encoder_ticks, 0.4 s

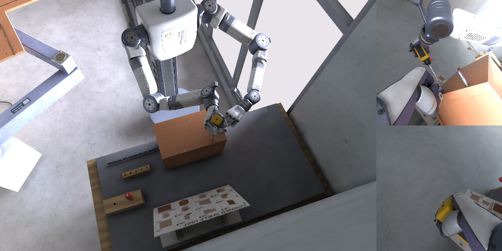R joints 57 6 -47 87 -45 -75 146, 739 -72 442, 97 24 10, 22 -96 19, 0, tips 24 50 100, 19 49 118, 6 30 85, -8 26 86, -22 38 100. L joints 71 36 -86 78 1 31 76, 634 1 224, 20 -76 -62, -24 57 -78, 0, tips 21 -44 80, 17 -50 125, 6 -44 74, -10 -40 66, -22 -38 59. Torso joints 772. Base. Camera 1052 -410 1412, -38 20 -90, 46 89 0
2695,2122,1514,3038,1530,1195,3714,0,24,50,100,19,49,118,6,30,85,-8,26,86,-22,38,100,2857,2460,1069,2934,2064,2401,2917,0,21,-44,80,17,-50,125,6,-44,74,-10,-40,66,-22,-38,59,772,0,0,2048

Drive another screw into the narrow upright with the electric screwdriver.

2686,2118,1512,3027,1523,1188,3728,0,26,77,79,20,35,111,6,29,76,-7,20,73,-19,34,97,2856,2454,1065,2925,2063,2402,2918,0,21,-45,80,17,-51,124,6,-44,74,-10,-41,67,-22,-39,60,771,0,0,2048
